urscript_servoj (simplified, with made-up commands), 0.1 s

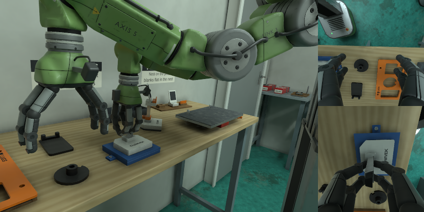R joints -47 22 18 62 135 125 18, 434 176 72, 3 1 -100, -97 25 -3, 6, tips 18 -12 145, 18 10 145, -18 5 145, -18 -4 145. L joints 39 -24 75 62 118 149 -25, 373 440 161, 0 1 -100, 25 97 0, 118, tips 19 67 147, 18 -67 147, -18 -67 147, -18 67 146. Torso joints 830. Base. Camera 53 697 318, 44 -86 -24, -88 -47 7
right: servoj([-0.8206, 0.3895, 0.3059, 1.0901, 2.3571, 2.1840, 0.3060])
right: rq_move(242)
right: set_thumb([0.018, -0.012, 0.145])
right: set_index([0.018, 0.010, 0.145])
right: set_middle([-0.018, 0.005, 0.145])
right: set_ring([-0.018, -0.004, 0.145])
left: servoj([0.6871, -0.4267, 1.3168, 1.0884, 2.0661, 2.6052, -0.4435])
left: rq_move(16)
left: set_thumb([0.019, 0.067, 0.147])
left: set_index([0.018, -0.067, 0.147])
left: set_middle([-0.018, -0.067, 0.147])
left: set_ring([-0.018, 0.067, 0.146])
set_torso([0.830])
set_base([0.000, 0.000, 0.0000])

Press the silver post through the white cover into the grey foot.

right: servoj([-0.8177, 0.3814, 0.3066, 1.0995, 2.3666, 2.1795, 0.3074])
right: rq_move(255)
right: set_thumb([0.018, -0.007, 0.142])
right: set_index([0.018, 0.001, 0.141])
right: set_middle([-0.018, -0.003, 0.142])
right: set_ring([-0.018, 0.004, 0.142])
left: servoj([0.6868, -0.4306, 1.3202, 1.0901, 2.0644, 2.6071, -0.4446])
left: rq_move(15)
left: set_thumb([0.019, 0.068, 0.147])
left: set_ring([-0.018, 0.068, 0.147])
set_base([0.000, 0.000, -0.0005])
